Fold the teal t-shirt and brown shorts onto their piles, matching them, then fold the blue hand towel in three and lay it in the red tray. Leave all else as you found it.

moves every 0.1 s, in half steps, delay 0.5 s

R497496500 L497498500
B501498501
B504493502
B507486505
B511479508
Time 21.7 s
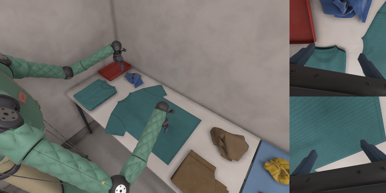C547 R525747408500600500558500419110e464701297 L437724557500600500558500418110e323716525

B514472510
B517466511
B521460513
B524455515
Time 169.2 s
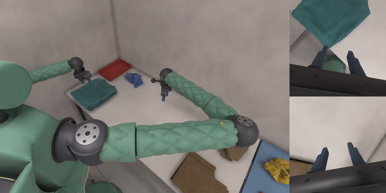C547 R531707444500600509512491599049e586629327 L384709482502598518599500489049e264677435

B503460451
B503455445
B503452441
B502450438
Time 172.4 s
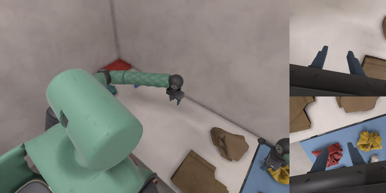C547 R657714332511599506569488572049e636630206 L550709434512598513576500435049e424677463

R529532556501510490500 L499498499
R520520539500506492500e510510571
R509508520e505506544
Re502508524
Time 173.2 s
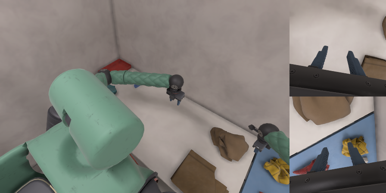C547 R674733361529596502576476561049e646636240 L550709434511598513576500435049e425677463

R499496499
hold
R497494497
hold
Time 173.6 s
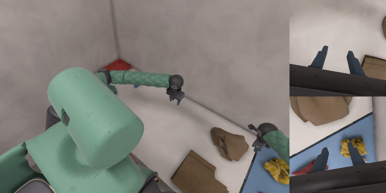C547 R674733362529596502576475561049e646636241 L550708434512598513576500435049e425677463

hold
hold
R487512504499496504500
R475530506497490509500
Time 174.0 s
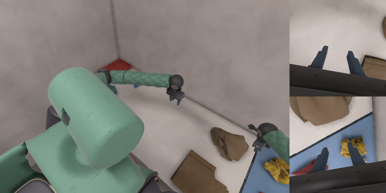C547 R674733362529596502576476561049e646636241 L550709434512598513576500435049e425677463

R465548508496484510500
R461560509496480513500e502526541
R462564511495478514500e502526547
R463568509495476517500e501534551
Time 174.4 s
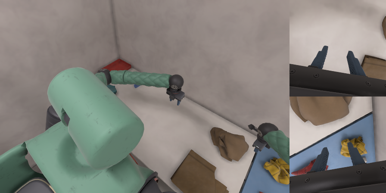C547 R674733361529596502576475561049e646636241 L550709434512598513576500435049e425677463

R470572508495476517500e498538545
R479570507496478516500e498538551
R483574503496482516500
R487570504499486513500
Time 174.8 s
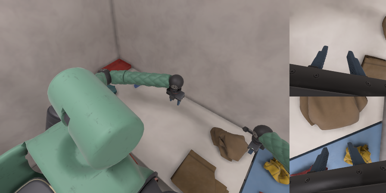C547 R668743363521598502570483569049e646640245 L550709434512598513576500435049e425677463

R492554503499490510500
R494536503499494507500
R497522500
R497514497
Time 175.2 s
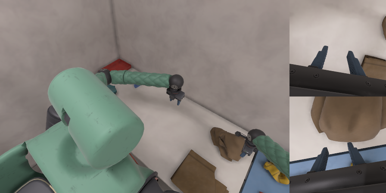C547 R662759365509600501558494581049e646646252 L550709434512598513576500435049e425677463

R496514499
R497516500
R497518500
R497520500
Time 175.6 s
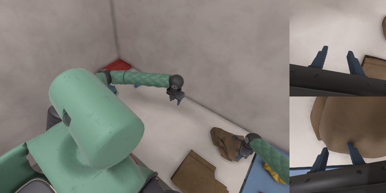C547 R661772366500600500552500586049e645653257 L550709434512598513576500435049e425677463

R499520499
R497518497
R497518497
hold
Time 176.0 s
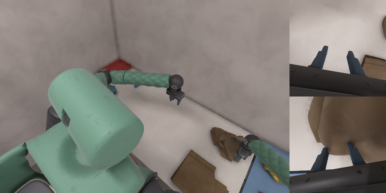C547 R660776366500600500552500586049e644655258 L550708434512598513576500435049e425677463

hold
hold
hold
hold
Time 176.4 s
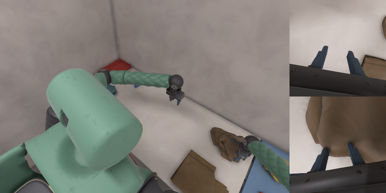C547 R661778366500600501552499586049e644656258 L550708434512598513576500435049e425677463

hold
hold
hold
hold
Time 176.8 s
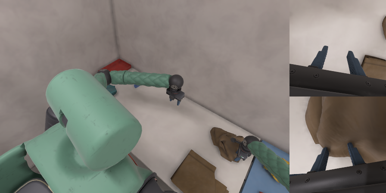C547 R661778366500600502552498586048e644657258 L550709434512598513576500435049e425677463

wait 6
R499516499496500501492
R500516500496500501490
R499516501494500500490e496510535
R499516501494500500490
R499514499494500500490
R497514497497500500490
R496516496496500501490
R496516496496500501490
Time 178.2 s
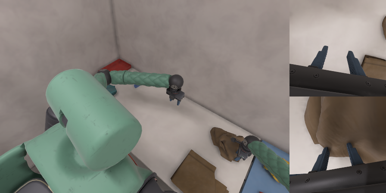C547 R661778367500600502552498586039e644657259 L550709434512598513576500435049e425677463

R497516497496498501490
R499516499496498501492
R497514500497500500494
R497514500497500500495
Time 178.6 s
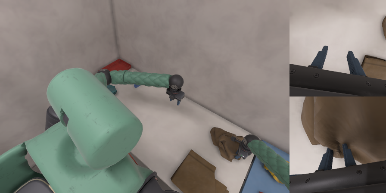C547 R662778368501600502552498586020e644656260 L550709434512598513576500435049e425677463

hold
hold
hold
R497514497499500499490
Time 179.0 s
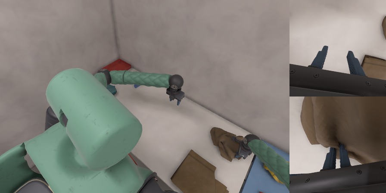C547 R662778369500600501551499586006e644656261 L550708434512598513576500435049e425677463

hold
hold
hold
hold
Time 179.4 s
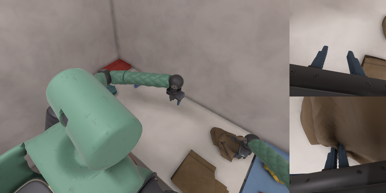C547 R662778369500600501551500586006e644657262 L550709434512598513576500435049e425677463

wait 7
R497490500500500497500 L486496503501500499500
R497464503503500494500 L472496509503500497500
R497432509507500493500e506472491 L456496513503500497500
R496404510508500491500e507462481 L445494514504500496500
R493392513510500490500e507460484 L441494515506500494500
R493396513511500491500e505466489 L444496515504500496500
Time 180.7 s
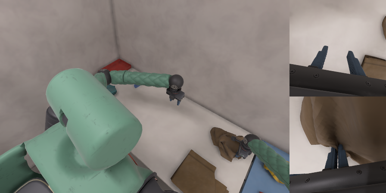C547 R662778369500600501551499586005e644657262 L550708434512598513576500435049e425677463

R496396518511500491500e504468490 L445498516506502497500
R498402520513502490500e503472491 L449500515506504497500
R495404523515502487500e501476487 L451502514506506497500
R495400526518502487500e501474487 L448504516508508497500
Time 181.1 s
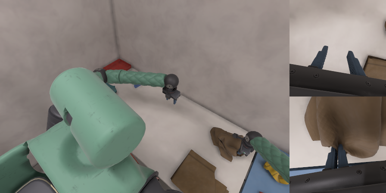C547 R663766371505600505551493586004e645650256 L543708437514598516576500435049e415676464

R492402528517502488500e501478496 L448504514508508497500
R492400528515504487500e501478501 L446502512507506496500
R488400530517504486500e501476504 L448502514507506496500
R488400533518502487500e502476507 L446504512507508498500
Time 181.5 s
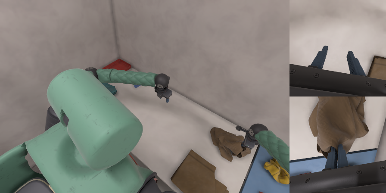C547 R662744374512598514551482584004e646641249 L531708440517597519575500433049e401673463

R488404530517502488500 L448504514507508498500
R486402529517502488500 L447504515507506496500
R485402527518502487500 L447502515508506497500
R485400527520502486500 L444502515508508497500
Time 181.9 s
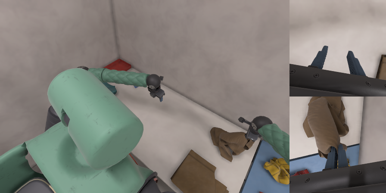C547 R661723380522594525550467580004e646635244 L520709444521595524571502430049e387670462

R482400527520502486500e502478510 L445502516508508497500
R481402526518502487500e502474516 L445502516508508497500
R481398529518504487500 L442502519510508498500
R479402527520504488500 L442502519511508497500
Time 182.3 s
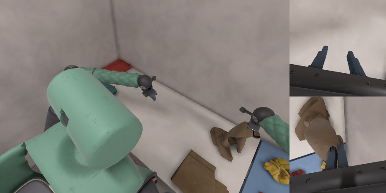C547 R658702387531588536547453574004e646629242 L509710447524593528567505426049e372666458

R478402529520502488500 L444500518510508496500
R475402529520502486500e502482527 L444502518508508497500
R471404530520502486500e502480532 L444502521510508498500
R464406535521502487500e502482538 L444502521511508497500
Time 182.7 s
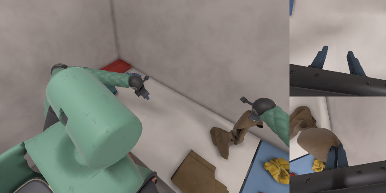C547 R655681393541578547543438566004e646624241 L497711451528590532563508422049e357659453

R460410536520502488500e502482544 L445502519507510493500
R454416536518502490500e501480551 L448506519503510491500
R445418539517502491500 L451504519501510490500
R443428539514502491500 L454506516501512490500
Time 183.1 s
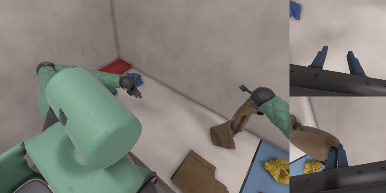C547 R651660400549567556538426555004e646620244 L485712455532587537558513419049e342650446

R441432541514500491500 L455506515500512492500
R437434542514500491500 L458506515500510492500
R436440541514502491500e493478576 L462506516501510490500
R431446542514502491500e491478578 L463506515501510490500
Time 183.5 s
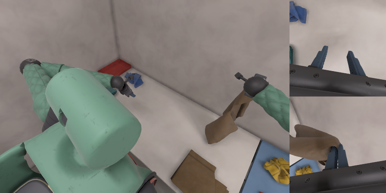C547 R642641408555554564532416544004e646615251 L473713460539584539553515416049e328639437

R426452545517502491500e489484584 L465504513501510490500
R423460545517502491500e485490591 L468502513501510490500
R423468548511500491500e482488591 L473502510500510492500
R423476548507500496500e476490597 L475502509500510492500
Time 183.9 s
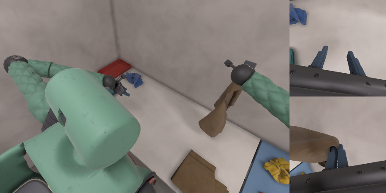C547 R629626418559544568526410535004e646611264 L463715464548581536546511412049e319628428

R420482548506500497500e472490598 L476502507498508490500
R420484548507500496500e468492600 L477502506497508492500
R420484548507500496500e465492597 L479502505498508493500
R419486549506500497500e461490595 L482500505500508492500
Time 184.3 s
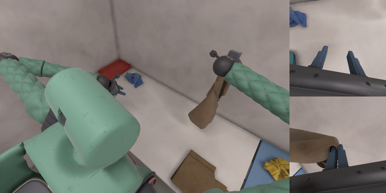C547 R612616429562533571521405525004e643606281 L456717468556576532540509409049e314620422

R419486549504500496500e456494597 L485500505500508492500
R420488548504500496500e453496594 L487498504498508493500e504496507
R417490548506498497500e449494593 L490498502498508493500e504504504
R423492545506498497500e448498586 L492498500500506492500
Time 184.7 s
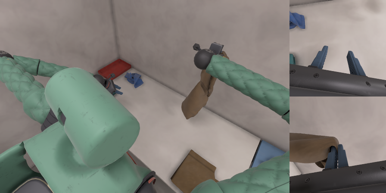C547 R595613441563528572518404521004e638602301 L450718471563573527534505406049e312615419

R438492535506500497500e455498570 L496496499498506493500
R458494521
R479496507 L503496494501502499500
R497496497501500499500 L503496494
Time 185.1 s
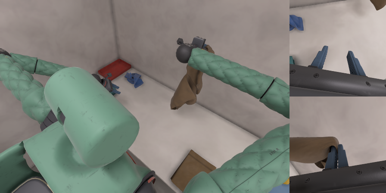C547 R577610453564524573515403519004e629600320 L447719473569569522529502404049e312611418

hold
hold
hold
hold
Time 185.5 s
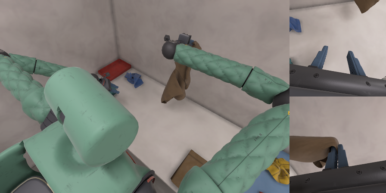C547 R563610462564521574514402516004e620598333 L445719474573566518525499403049e311611417

L501498496
R500496494 L504496493
L504496493
hold
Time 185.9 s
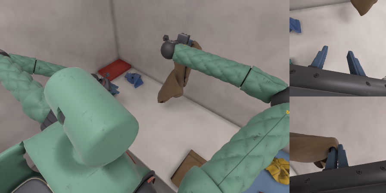C547 R563610462564521574513402516004e620598334 L445718474573566519524500403049e311611416

hold
hold
hold
hold
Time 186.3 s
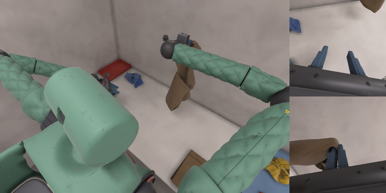C547 R562610462564521574513402516004e620598334 L445719474573566518524500403049e311611417

hold
hold
hold
hold
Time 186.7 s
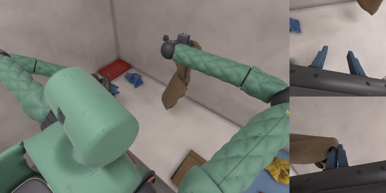C547 R563610462564521574513402516004e620598334 L446719473573566519524500403049e311611417

hold
hold
hold
hold
